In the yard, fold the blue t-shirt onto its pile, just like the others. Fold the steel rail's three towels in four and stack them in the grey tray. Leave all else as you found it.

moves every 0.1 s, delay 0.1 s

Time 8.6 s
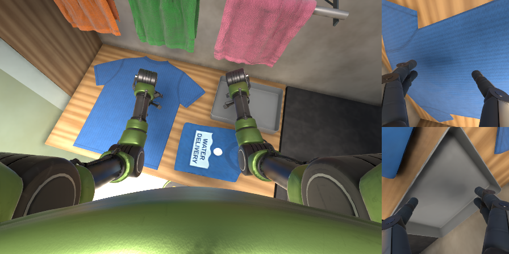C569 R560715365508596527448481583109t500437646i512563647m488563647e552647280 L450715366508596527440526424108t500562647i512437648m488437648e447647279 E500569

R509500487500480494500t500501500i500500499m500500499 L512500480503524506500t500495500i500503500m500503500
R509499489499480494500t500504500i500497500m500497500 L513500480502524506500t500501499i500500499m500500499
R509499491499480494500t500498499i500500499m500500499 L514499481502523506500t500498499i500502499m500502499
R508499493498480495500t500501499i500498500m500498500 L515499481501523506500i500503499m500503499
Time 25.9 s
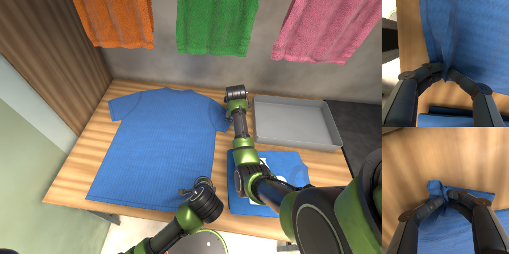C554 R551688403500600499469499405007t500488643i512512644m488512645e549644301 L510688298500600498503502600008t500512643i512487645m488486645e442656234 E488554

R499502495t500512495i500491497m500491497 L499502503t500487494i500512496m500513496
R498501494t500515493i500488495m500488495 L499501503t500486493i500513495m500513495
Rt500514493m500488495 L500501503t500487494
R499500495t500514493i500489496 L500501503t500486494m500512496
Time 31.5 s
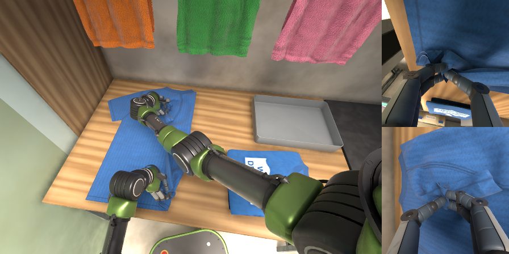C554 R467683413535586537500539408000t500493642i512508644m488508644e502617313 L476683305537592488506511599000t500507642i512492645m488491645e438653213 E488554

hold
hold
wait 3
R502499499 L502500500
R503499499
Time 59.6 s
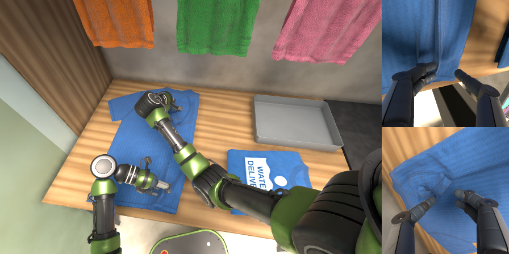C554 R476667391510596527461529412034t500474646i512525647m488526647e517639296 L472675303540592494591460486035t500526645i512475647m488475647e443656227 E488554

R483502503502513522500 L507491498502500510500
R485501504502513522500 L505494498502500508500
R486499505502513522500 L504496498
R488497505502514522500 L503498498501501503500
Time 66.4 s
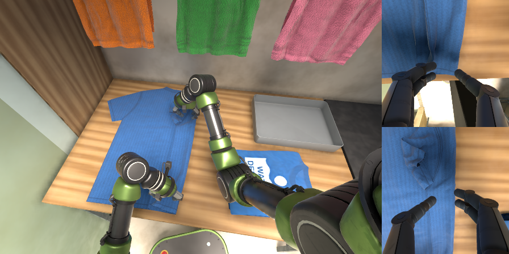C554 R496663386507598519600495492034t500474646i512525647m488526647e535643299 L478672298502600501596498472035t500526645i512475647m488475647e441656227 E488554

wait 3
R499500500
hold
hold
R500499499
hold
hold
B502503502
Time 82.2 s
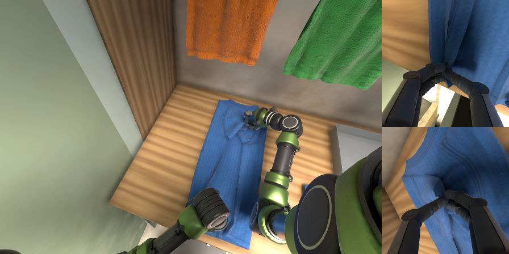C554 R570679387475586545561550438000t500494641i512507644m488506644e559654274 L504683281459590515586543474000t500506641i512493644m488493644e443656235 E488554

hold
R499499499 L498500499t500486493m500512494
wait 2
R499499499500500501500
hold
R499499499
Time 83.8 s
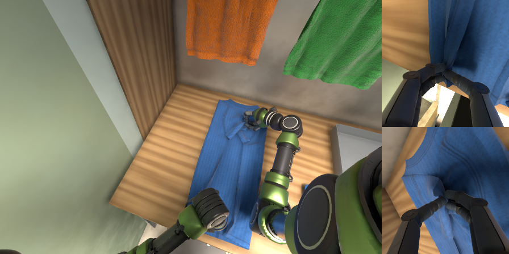C554 R570679387474585545560551438000t500492642i512509645m488508644e559654274 L504683281459590515586543474000t500508642i512491645m488492645e443656235 E488554

R501498498t500489502i500510501m500510501 L501498499t500511502i500490501m500490501
Rt500496500i500504500m500504500 Lt500504500i500497500m500496500
R500498498m500501500 L501498499
R500498498
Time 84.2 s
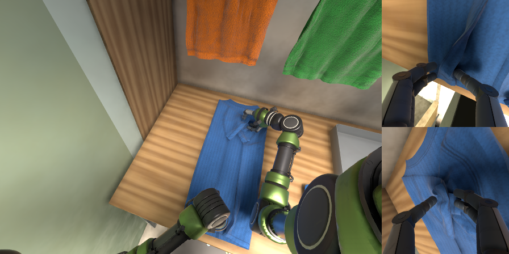C554 R570679387474585545560551438032t500475645i512524646m488524646e559654274 L504683281459590515586543474032t500525646i512476646m488476647e444656235 E488554

L501498498
R501498499
R501497498 L501497498
R505491496 L503493498500500499500
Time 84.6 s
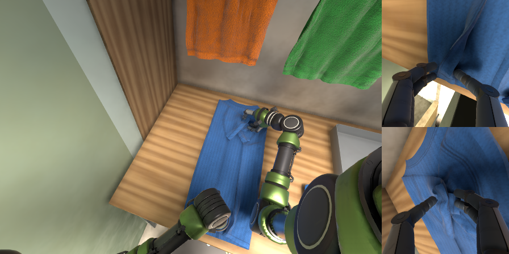C554 R570679387474585545560551438033t500474645i512524646m488524646e559654274 L505682281459590515586543474032t500526645i512476646m488476647e444656235 E488554

R508483493500500499500 L505488497499500498500
R507475488500498498500 L504482497500499495500
R502471482499495496500 L501480498500498493500
R493475473498491492500 L495483500502496491500
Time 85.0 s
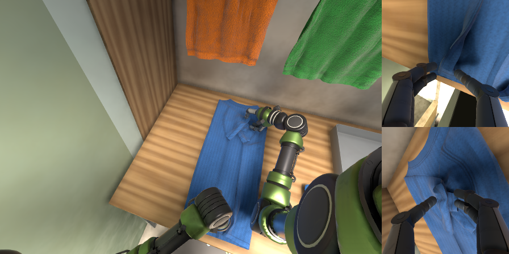C554 R572675385474586545561550439033t500474645i512524646m488524647e560654274 L506679280461591514587542474032t500526645i512476646m488476647e445656236 E488554

R484481464497488489500t500496500i500504500m500504500 L489488502503494490500t500504500i500496500m500496500
R476488456497487488500 L485493504504494490500
R472491451497487489500m500503500 L482495504504494490500
R470494449497488490500i500501500 L481497505504494491500
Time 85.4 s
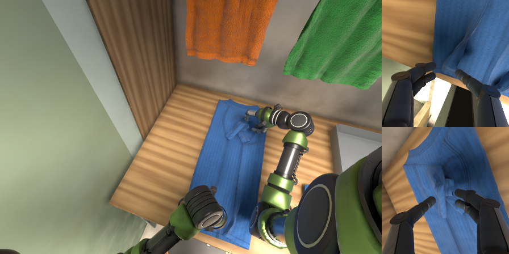C554 R569668375478589540572542445038t500472645i512527646m488527647e557655270 L504675281470594515592533479038t500528645i512474646m488473647e441656234 E488554

R470495448497489491500 L480498505504494492500
R469495449498489492500 L480498506504495493500
R470496449498489492500 L480498506504495493500
R469496449498489491500 L480498506504495493500
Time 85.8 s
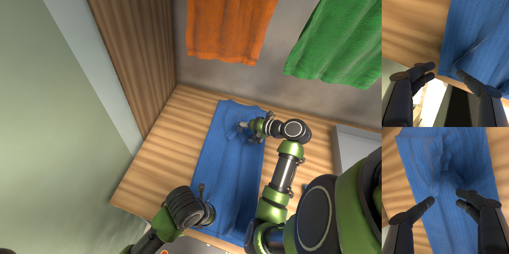C554 R559666359484592535582532454040t500471645i512528646m488528647e552656259 L499674283478596517596524487040t500529645i512472646m488472647e434656228 E488554

R468497449497489491500 L479498506504495493500
R467498450497488491500 L478499506503494494500
R466499451497486492500 L478500506502494494500
R465501452496485493500 L477500506501493494500
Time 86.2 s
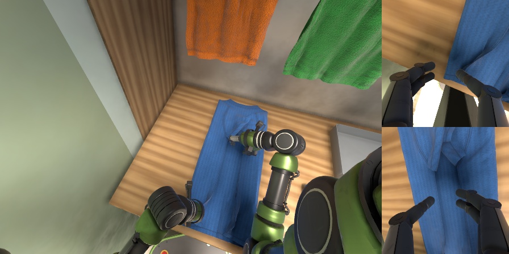C554 R549666343489594531590522464040t500471645i512528646m488528647e547656246 L492674286485597519598517493040t500529645i512472646m488472647e429654221 E488554

R464503453496484494500 L477501505500493495500
R463505454496483494500 L476501504500492496500
R462507455496483495500 L476502504500492496500
R462509456496483495500 L475503503499492496500
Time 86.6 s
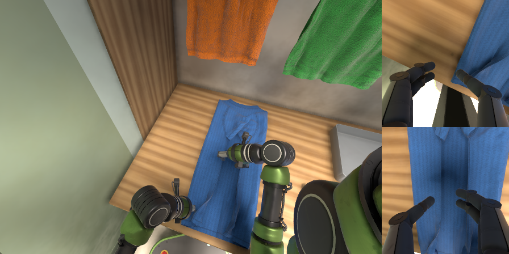C554 R538666328492596526597514479040t500471645i512528646m488528647e547653234 L485674288489598518599511501040t500529645i512472646m488472647e427653214 E488554

R461510457496484495500 L474503503499493496500
R460511458497484495500 L474504503499493496500
R459512459497484495500 L474504503499493496500
R459513460497484495500 L474505502499493496500
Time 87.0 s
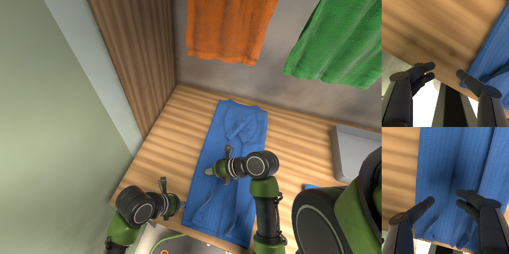C554 R525670315494598520600507497040t500471645i512528646m488528647e554651224 L477675289493598516599506509040t500529645i512472646m488472647e429651207 E488554

R460513462497485495500 L474505502500493496500
R465512467497488496500 L477504501500494497500
R472510474498490497500 L482503501500496498500
R482506483 L489502501
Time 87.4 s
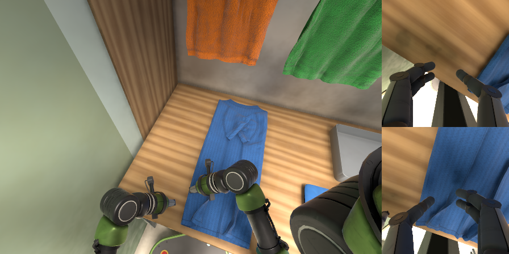C554 R512674302497599517599501513040t500471645i512528646m488528647e566649223 L469677290496599515599501517040t500529645i512472646m488472647e433649200 E488554

L494501500500499499500
R497501497499499500500
L499500500
hold
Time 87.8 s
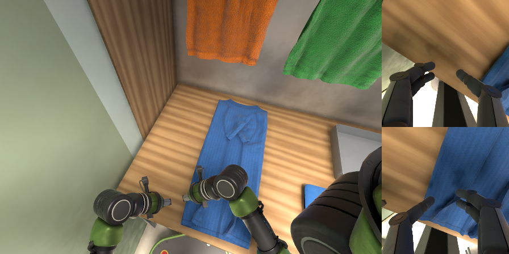C554 R507675298498599515598500518040t500471645i512528646m488528647e571649225 L466677290497599515598500518040t500529645i512472646m488472647e435648198 E488554

hold
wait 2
R501500501 L500500501
hold
hold
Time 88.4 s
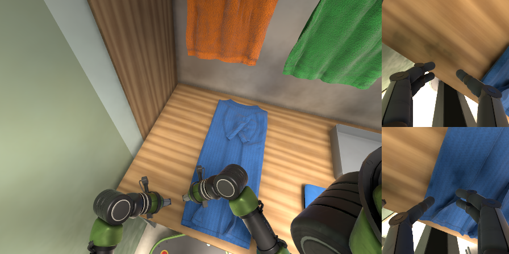C554 R508675298497599515598500518040t500471645i512528646m488528647e570649225 L466677291497599515598500518040t500529645i512472646m488472647e435648198 E488554

R500500500
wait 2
R500498500 L501498499
R500492500e500492500 L501492499e499492501
R500483500e500483500 L500483500e499484501
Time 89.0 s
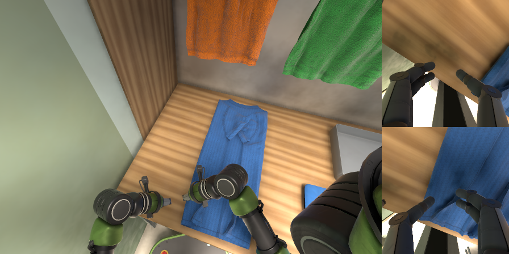C554 R508675299497599515598500518040t500471645i512528646m488528647e570649225 L466677291497599515598500518040t500529645i512472646m488472647e436649198 E488554

R500474500e500476500 L500474500e500476502
R500467499e499473502 L500467500e500474503
R500468499e499473501 L500468500e500473502
R500469500e500473501 L500470500e500473502
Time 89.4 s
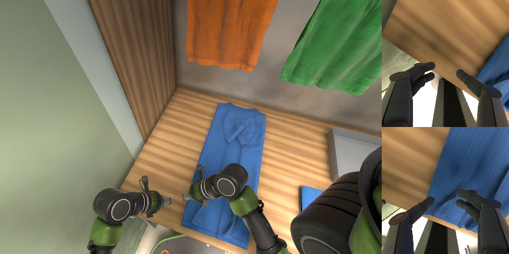C554 R508674298497599515598500518040t500471645i512528646m488528647e570650225 L466676291497599515598500518040t500529645i512472646m488472647e435650199 E488554

R500472500e500472500 L500472499e500473501
R500473500e500472500 L500473499e500473501
R500474500e500472499 L500474499e500473500
R500477500e501472498 L500477500e500472499
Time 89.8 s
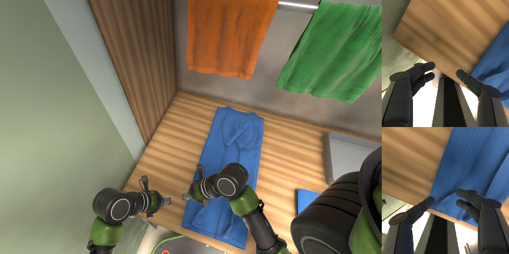C554 R508674299497599515598500518040t500471645i512528646m488528647e570650226 L466676291497599515598500518040t500529645i512472646m488472647e436650199 E488554

R500483500e502475497 L500483500e499476498
hold
hold
hold
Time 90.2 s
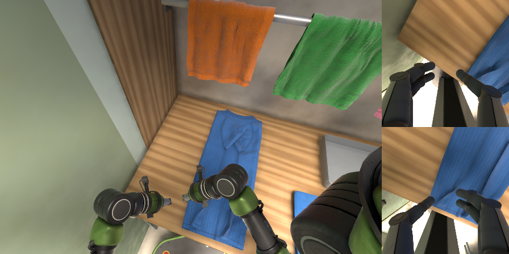C554 R508676299497599515598500518040t500471645i512528646m488528647e570649225 L466678291497599515598500518040t500529645i512472646m488472647e435649199 E488554

hold
B500500499
B499500492
B498500480
B497500465
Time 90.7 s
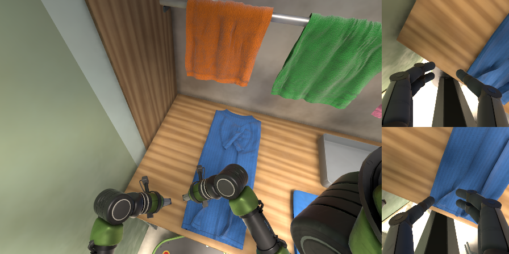C554 R508676298497599515598500518040t500471645i512528646m488528647e570649225 L466678291497599515598500518040t500529645i512472646m488472647e436649198 E488554

B497500452
B496500441
B495499433
B494499428
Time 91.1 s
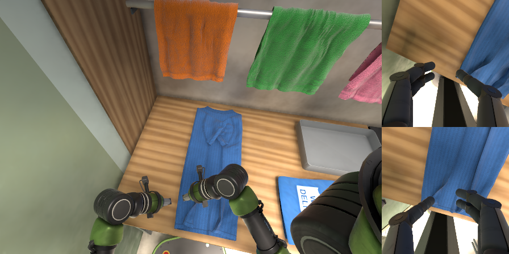C554 R508676299497599515598500518040t500471645i512528646m488528647e570649227 L466677291497599515598500518040t500529645i512472646m488472647e436649197 E488554

B494500425
B494500426
B495500431
B496500438
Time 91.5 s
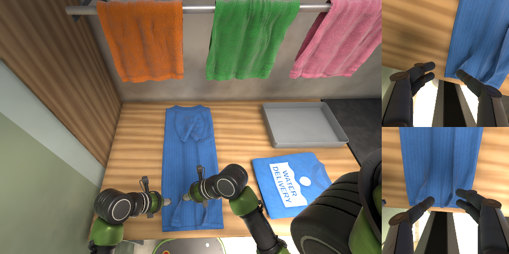C554 R508675299497599515598500518040t500471645i512528646m488528647e570649227 L466677291497599515598500518040t500529645i512472646m488472647e436649197 E488554

B496500448
B497500460
B498500474
B499500488
